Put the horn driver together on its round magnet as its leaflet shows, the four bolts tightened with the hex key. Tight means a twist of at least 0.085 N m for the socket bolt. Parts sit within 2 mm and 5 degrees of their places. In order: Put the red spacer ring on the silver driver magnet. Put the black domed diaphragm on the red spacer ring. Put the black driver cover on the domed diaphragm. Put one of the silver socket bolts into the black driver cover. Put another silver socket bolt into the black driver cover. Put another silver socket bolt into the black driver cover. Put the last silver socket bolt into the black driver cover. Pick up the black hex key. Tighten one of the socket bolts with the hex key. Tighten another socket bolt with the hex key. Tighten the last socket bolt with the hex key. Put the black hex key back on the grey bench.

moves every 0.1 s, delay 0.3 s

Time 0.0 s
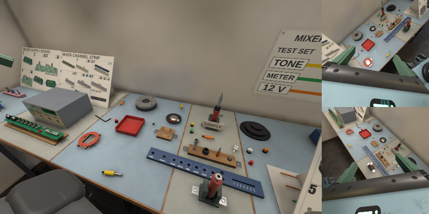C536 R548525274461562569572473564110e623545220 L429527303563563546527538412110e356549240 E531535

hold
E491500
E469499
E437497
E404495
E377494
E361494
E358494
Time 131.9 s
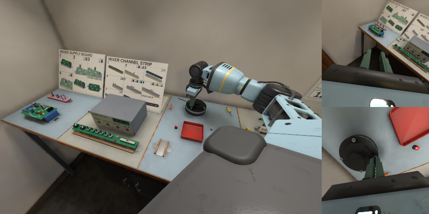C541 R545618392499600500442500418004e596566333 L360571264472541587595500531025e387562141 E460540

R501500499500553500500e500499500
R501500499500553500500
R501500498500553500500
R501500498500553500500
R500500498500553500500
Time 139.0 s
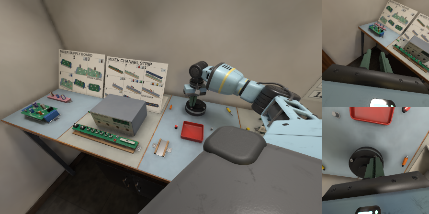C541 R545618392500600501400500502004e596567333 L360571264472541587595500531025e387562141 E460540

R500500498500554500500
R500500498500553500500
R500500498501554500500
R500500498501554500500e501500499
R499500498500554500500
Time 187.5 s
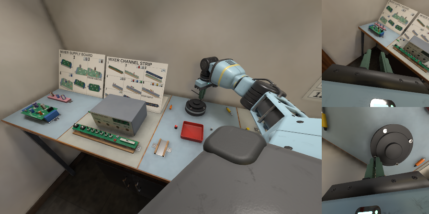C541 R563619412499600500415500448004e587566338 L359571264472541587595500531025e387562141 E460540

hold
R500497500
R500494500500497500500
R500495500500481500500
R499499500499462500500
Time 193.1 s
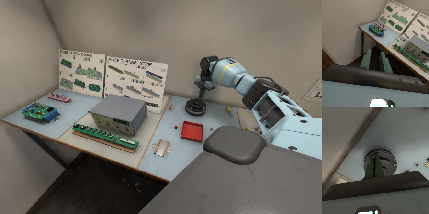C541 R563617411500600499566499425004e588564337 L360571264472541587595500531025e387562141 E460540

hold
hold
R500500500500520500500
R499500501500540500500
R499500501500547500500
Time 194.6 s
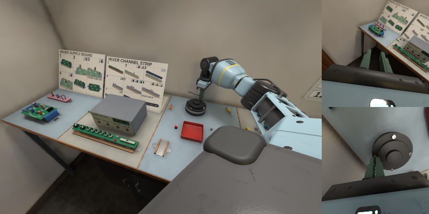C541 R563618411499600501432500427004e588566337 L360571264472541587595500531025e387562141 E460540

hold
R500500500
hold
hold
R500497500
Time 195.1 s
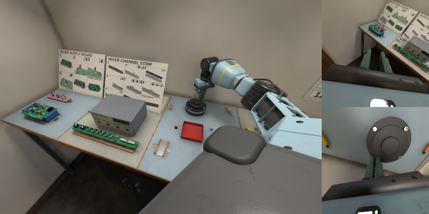C541 R564619412499600501402500478004e588566337 L360571264472541587595500531025e387562141 E460540

R500494500500497500500
R500495500499481500500
R499499500499462500500
R498501500500454500500
R499500499500453500500
R500500499499453500500
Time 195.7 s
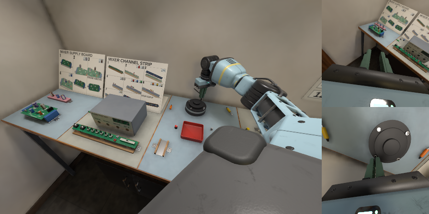C541 R564617412499600500409499459004e588565338 L360571264472541587595500531025e387562141 E460540

R500500499499453500500
R499500499500452500500
R500500499500452500500
R501501499499453500500
R500500499499453500500e501496500
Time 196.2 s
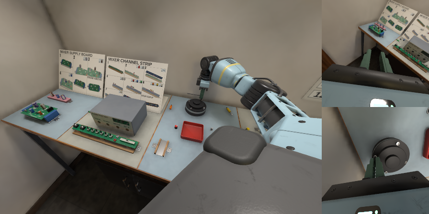C541 R563617411499600500475500403004e588565338 L360571264472541587595500531025e387562141 E460540

R500500499500453500500
R501500499500456500500
R500503499499472500500
R500504500
R500503500
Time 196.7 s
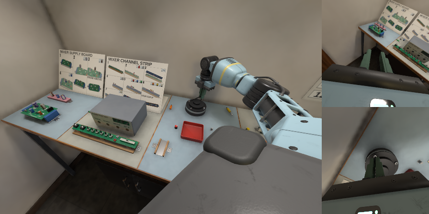C541 R563617411500600500560500420004e589564337 L360571264472541587595500531025e387562141 E460540

hold
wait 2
R500500500500500500500
R500500500500510500500
R500500500501530500500
R499500501501543500500
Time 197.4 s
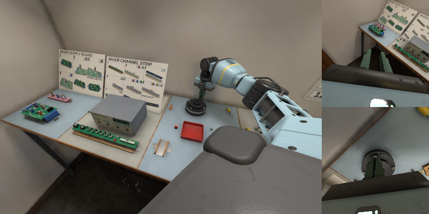C541 R563619410500600499572500431004e589564337 L360571264472541587595500531025e387562141 E460540

R499500501500546500500
R500500501500547500500
R500500501501547500500e501498500
R500500501501548500500
R500500501500548500500
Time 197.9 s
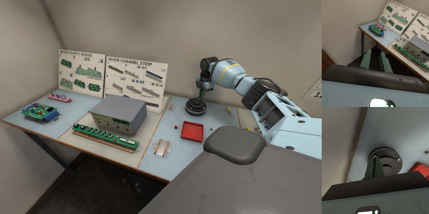C541 R563619411500600500524500403004e588565337 L360571264472541587595500531025e387562141 E460540

R501500501500547500500
R501500501501547500500
R501500501501548500500
R501500501501547500500
R501500501501536500500
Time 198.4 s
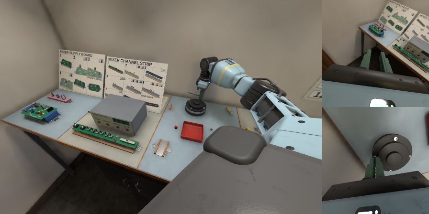C541 R563619411499600500439499421004e587566338 L360571264472541587595500531025e387562141 E460540

R500500500500517500500
hold
R500500500
R500500500500500500500
R500499500
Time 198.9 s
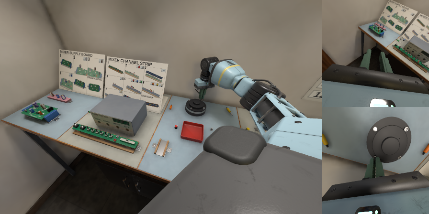C541 R564619412499600500402499478004e587567337 L360571264472541587595500531025e387562141 E460540

R500496500
R500494500500489500500
R499496500500470500500
R499500500500457500500e502495500
R499501499500454500500
R500500499499453500500
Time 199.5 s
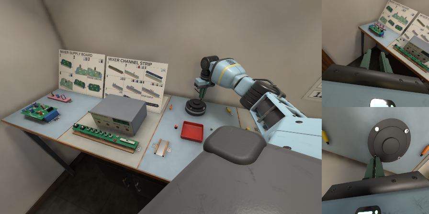C541 R564617412499600500404499472004e587566338 L360571264472541587595500531025e387562141 E460540

R500500499499453500500
R499500499500453500500
R500501499500453500500
R501501499499453500500
R500500499499453500500
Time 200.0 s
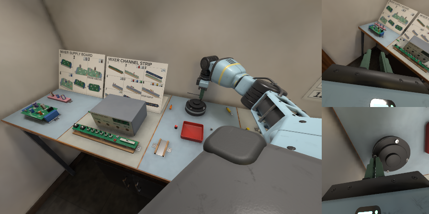C541 R563617411499600500466500406004e588565338 L360571264472541587595500531025e387562141 E460540

R500500499500452500500
R501500499500452500500
R501501499500463500500
R500503499500483500500
R500504500
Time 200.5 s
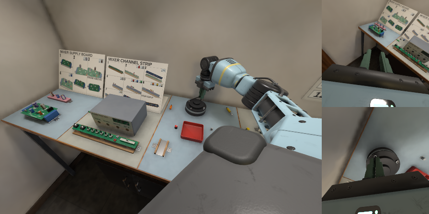C541 R563618411500600500553500415004e588565337 L360571264472541587595500531025e387562141 E460540

hold
R500501500
R500500500500500500500
hold
hold
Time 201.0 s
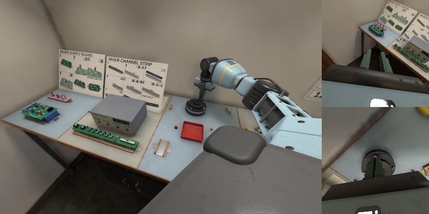C541 R563619411500600500572500431004e589565337 L360572264472541587595500531025e387562141 E460540

R500500500500520500500e500497501
R499500501500540500500
R499500501500547500500
R500500501501547500500
R500500501501547500500
R500500501500547500500
R500500501500547500500
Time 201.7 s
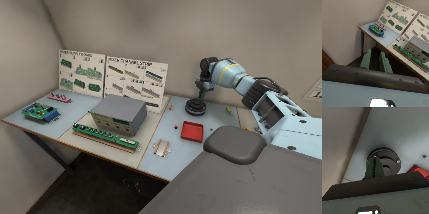C541 R563619411499600499532500405004e588565338 L359571264472541587595500531025e387562141 E460540

R500500501501547500500
R501500501501548500500e501498501
R501500501500548500500
R501500501500547500500
R501500501501544500500
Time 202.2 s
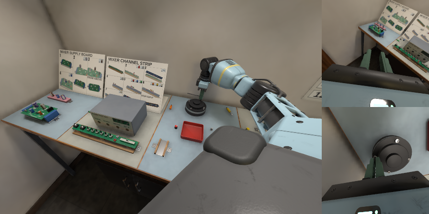C541 R563619411499600500446500416004e588566337 L360571264472541587595500531025e387562141 E460540

R501500500501527500500
R500500500500509500500
hold
hold
R500497500
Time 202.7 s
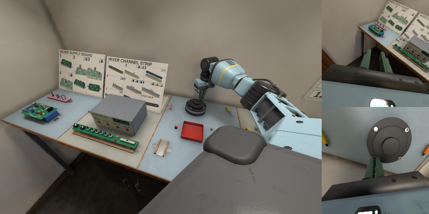C541 R564619412499600501403500477004e588566337 L360571264472541587595500531025e387562141 E460540

R500494500500497500500
R500495500500480500500
R499499500500462500500
R499501500500454500500
R499500499500453500500
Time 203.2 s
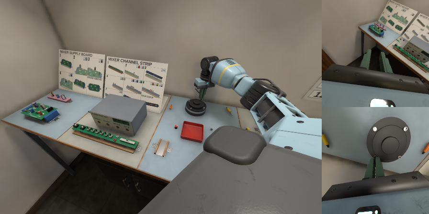C541 R564617412499600500403499477004e588566338 L360571264472541587595500531025e387562141 E460540

R499500499499453500500
R500500499499453500500
R500501499499453500500e501496500
R500501499500453500500
R500500499500453500500
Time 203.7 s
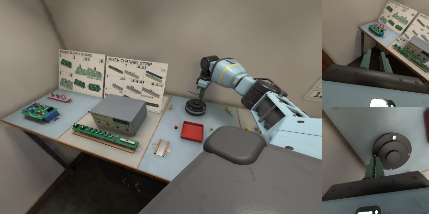C541 R563617411499600500443500418004e588565338 L360571264472541587595500531025e387562141 E460540

R500500498499453500500
R501500499499452500500
R501501499500456500500
R501502499500473500500
R500504500500490500500
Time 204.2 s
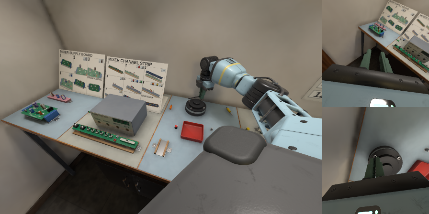C541 R563617411500600499537500407004e588564338 L360571264472541587595500531025e387562141 E460540

hold
hold
R500500500
hold
R500500500500503500500
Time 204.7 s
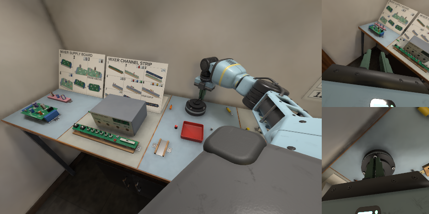C541 R563619410500600500572500431004e589565337 L360571264472541587595500531025e387562141 E460540

R500500500500520500500
R499500501500538500500
R499500501500546500500
R500500501501547500500e501498500
R500500501501547500500
R500500501501547500500
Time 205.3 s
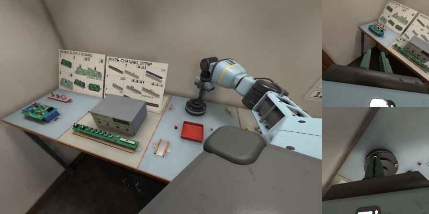C541 R563619411500600499549500413004e588565337 L360571264472541587595500531025e387562141 E460540

R500500501500548500500
R500500501500548500500
R501500501501547500500
R501500501501547500500
R501500501501547500500
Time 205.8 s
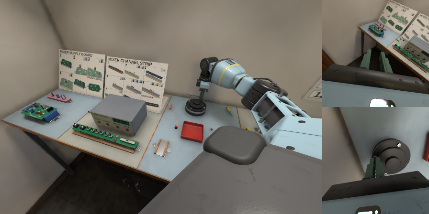C541 R563619411499600500462500408004e588565338 L360571264472541587595500531025e387562141 E460540

R501500501501544500500e501498500
R501500501500527500500
R500500500500510500500
hold
R500500500
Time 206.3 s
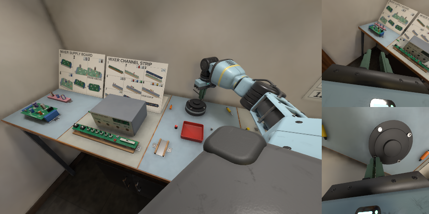C541 R564619412500600501405500470004e588566337 L360571264472541587595500531025e387562141 E460540

hold
R500497500
R500494500500497500500
R500495500500480500500
R499499500500462500500
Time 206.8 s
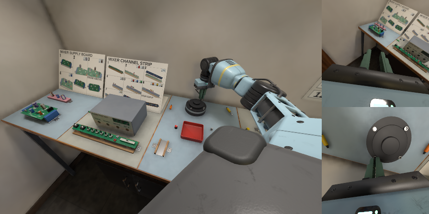C541 R564619412500600501402500479004e588566338 L360571264472541587595500531025e387562141 E460540

R499501500499454500500
R499501499499453500500
R499500499499453500500
R500500499500453500500
R500500499500453500500
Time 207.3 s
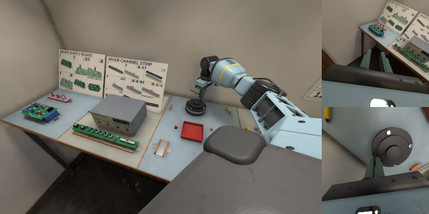C541 R563618412499600500429500430004e588565338 L360571264472541587595500531025e387562141 E460540

R500500499499452500500
R500500499499452500500
R500500499500452500500e503496500
R501500499500453500500
R501500499499456500500
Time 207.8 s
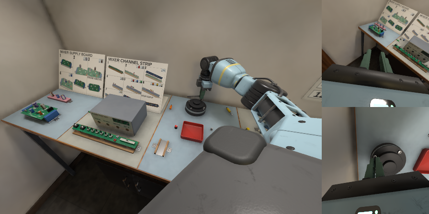C541 R563618411499600500502500400004e588565338 L360571264472541587595500531025e387562141 E460540

R500503499499473500500
R500504500500491500500
R500503500
hold
R500500500500500500500
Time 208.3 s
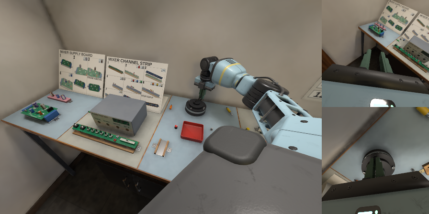C541 R563618410500600499572500431004e589564337 L360571264472541587595500531025e387562141 E460540

hold
R500500500500503500500
R500500500500520500500
R499500500500538500500
R499500501500546500500
R500500501501547500500
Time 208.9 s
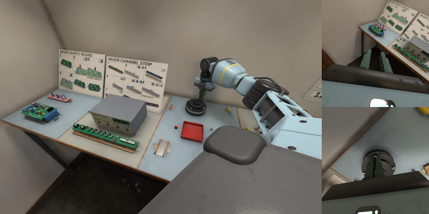C541 R563619411500600500568500427004e589564337 L360571264472541587595500531025e387562141 E460540

R500500501501547500500e501499500
R500501501500548500500
R500501501500547500500
R500501501501547500500
R501501501501547500500
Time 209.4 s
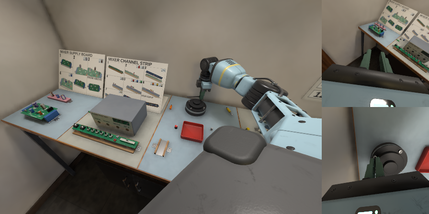C541 R563619411499600500488500401004e588565337 L360571264472541587595500531025e387562141 E460540

R501500501500547500500
R501500501500547500500
R501500501501544500500e501499500
R501500500501528500500
hold
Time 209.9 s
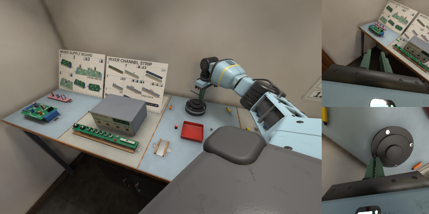C541 R563619412499600500415500447004e587566338 L360571264472541587595500531025e387562141 E460540

R500500500
hold
hold
R500497500
R500495500500497500500
R500496500500480500500
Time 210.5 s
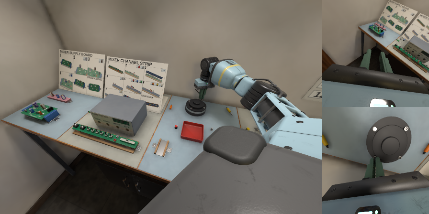C541 R564619412499600501402500478004e588566337 L360571264472541587595500531025e387562141 E460540

R499499500499462500500
R499500500499454500500
R499500499500453500500
R499500499500453500500
R499500499499453500500
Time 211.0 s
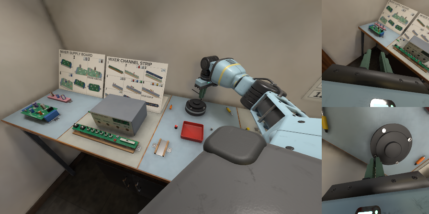C541 R563617412499600500418499443004e588565338 L360571264472541587595500531025e387562141 E460540

R500500499499453500500
R500501499500453500500e503496500
R500501499500453500500
R501500499499453500500
R501500499499452500500
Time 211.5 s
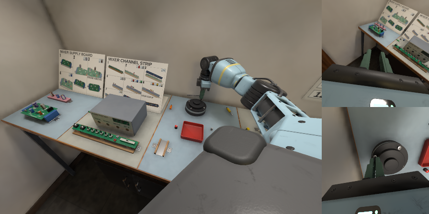C541 R563617411499600500484499401004e588565338 L360571264472541587595500531025e387562141 E460540

R500500499500456500500
R500502499500473500500
R500504499500490500500
R500503500
hold
